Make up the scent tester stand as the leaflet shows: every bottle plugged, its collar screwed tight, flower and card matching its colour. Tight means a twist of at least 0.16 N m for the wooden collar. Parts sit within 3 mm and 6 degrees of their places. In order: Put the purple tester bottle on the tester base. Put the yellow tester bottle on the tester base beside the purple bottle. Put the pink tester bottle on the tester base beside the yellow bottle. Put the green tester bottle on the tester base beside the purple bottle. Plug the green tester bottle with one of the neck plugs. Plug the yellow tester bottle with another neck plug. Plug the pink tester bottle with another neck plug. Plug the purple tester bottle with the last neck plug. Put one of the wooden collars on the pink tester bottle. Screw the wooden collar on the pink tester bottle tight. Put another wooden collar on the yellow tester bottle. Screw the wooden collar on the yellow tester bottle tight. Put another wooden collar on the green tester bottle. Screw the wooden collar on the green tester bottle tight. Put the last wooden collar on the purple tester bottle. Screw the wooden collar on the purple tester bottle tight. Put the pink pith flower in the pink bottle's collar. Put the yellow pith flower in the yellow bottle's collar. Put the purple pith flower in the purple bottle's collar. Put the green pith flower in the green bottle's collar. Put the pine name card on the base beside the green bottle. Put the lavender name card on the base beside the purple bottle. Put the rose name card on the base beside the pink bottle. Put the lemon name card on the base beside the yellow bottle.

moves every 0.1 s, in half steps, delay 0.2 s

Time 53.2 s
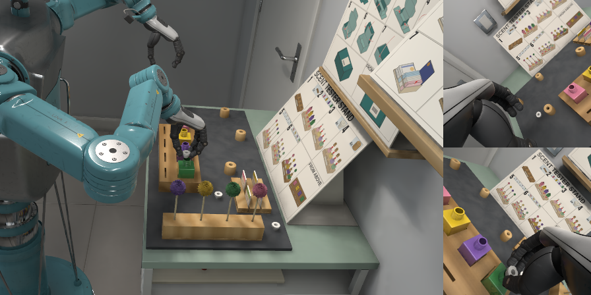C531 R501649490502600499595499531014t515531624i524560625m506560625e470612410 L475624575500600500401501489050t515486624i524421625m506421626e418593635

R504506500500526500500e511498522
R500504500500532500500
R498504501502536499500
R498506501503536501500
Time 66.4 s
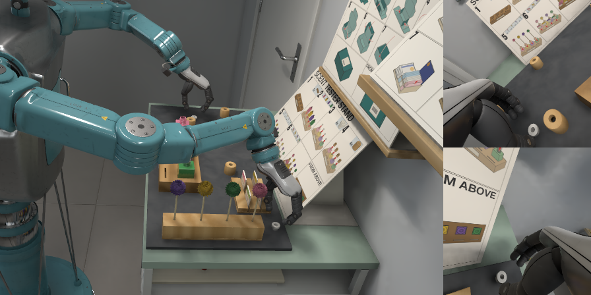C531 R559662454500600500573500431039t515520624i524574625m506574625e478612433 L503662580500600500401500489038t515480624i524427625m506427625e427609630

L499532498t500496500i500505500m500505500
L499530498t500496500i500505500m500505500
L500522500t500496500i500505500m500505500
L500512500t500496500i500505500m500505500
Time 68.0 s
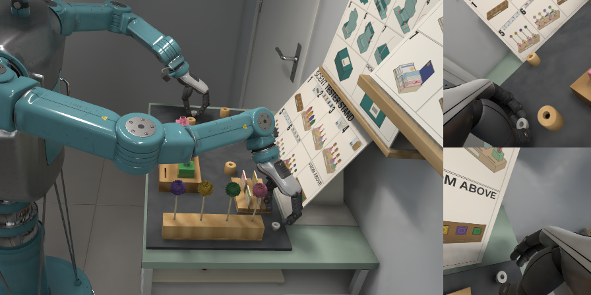C531 R559662454500600500573500431039t515520624i524574625m506574625e478612433 L502664579500600500401500487015t515470624i524440625m506441625e427611630

L482444406500490500500e566480454
L481448402501490502500e572482443
L480450407501490502500e571480435
L483462420500492500500e558482440
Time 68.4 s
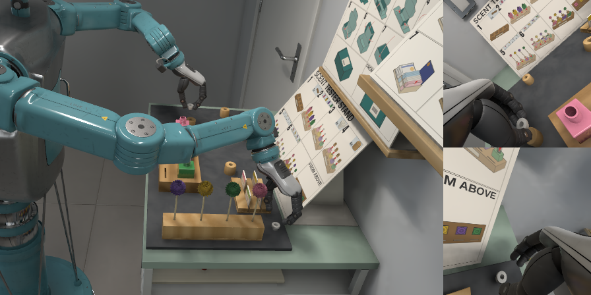C531 R559662454500600500573500431039t515520624i524574625m506574625e478612433 L498651561500600500402500481015t515470624i524440625m506441625e438606624

L488478438500494500500e543488451
L492502464
L495522483
L498522494
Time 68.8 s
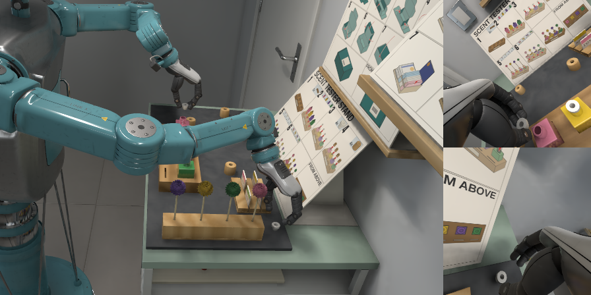C531 R559662454500600500573500431039t515520624i524574625m506574625e478612433 L495644546500600500403500476015t515470624i524440625m506441625e450603611

hold
hold
hold
L500508500498498505500
L499514498497498508500
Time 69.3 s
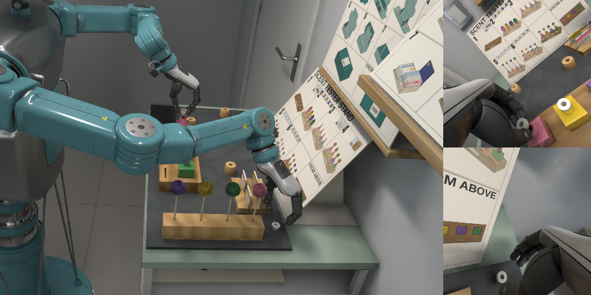C531 R559662454500600500573500431039t515520624i524574625m506574625e478612433 L495647545500600500403500476015t515470624i524440625m506441625e451605609

L500514500
L501510504
L502508506500506500500
L504506505500514500500
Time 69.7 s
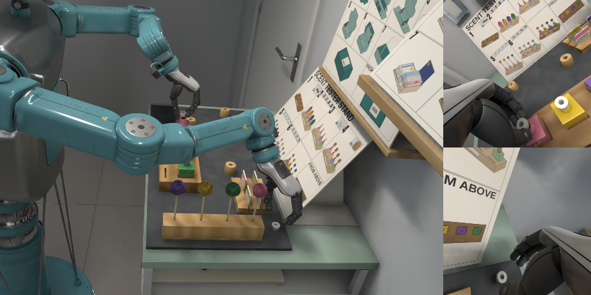C531 R559662454500600500573500431039t515520624i524574625m506574625e478612433 L494649545497600499403496475015t515470624i524440625m506441625e451606609

L504506505500520500500
L501506504500526500500
L498506501499532498500
L497504499500534496500
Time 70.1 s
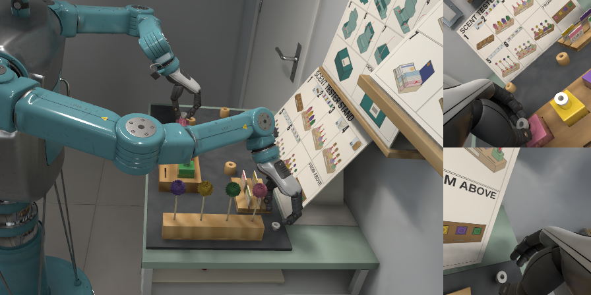C531 R559662454500600500573500431039t515520624i524574625m506574625e478612433 L495651546496600499401496483015t515470624i524440625m506441625e449606612

L497504497500536496500
L497506499500534496500e480496521
L500506500499522496500
hold
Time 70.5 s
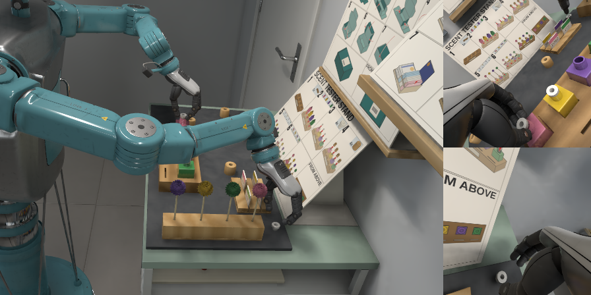C531 R559662454500600500573500431039t515520624i524574625m506574625e478612433 L495652545499600500400498508015t515470624i524440625m506441625e445607616

hold
hold
R500510500t500505500i500495500m500495500 Lt501499500i500501500
R500520500 Lt501500500i500501500m500501500
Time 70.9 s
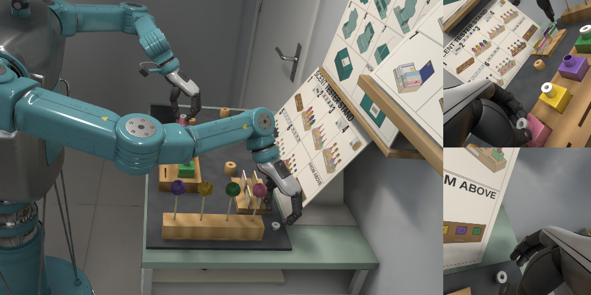C531 R559662454500600500573500431039t515520624i524574625m506574625e478612433 L495652545500600500402500518015t515470624i524440625m506441625e443607618

R500530500i500495500m500495500 Lt500501500i500499500m500499500
R502532499t500503500i500495500m500495500 Lt499502500i500498500m500498500
R500528500t500503500i500496500m500495500 Lt499502500i500497500m500497500
R498522501t500503500i500495500m500495500e501502502 L500498500t500503500i500497500m500496500
